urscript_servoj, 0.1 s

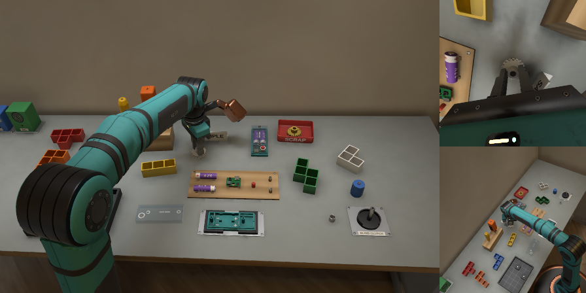R joints -63 4 105 0 71 42, 344 553 23, 0 0 -100, -35 94 0, 24. Base. Camera 308 -332 846, 9 73 -68, 98 -17 -5
servoj([-1.0984, 0.0715, 1.8405, -0.0015, 1.2309, 0.7414])
rq_move(200)
set_base([0.000, 0.000, 0.0000])

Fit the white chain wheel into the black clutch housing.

servoj([-1.0983, 0.0716, 1.8402, -0.0011, 1.2318, 0.7413])
rq_move(225)
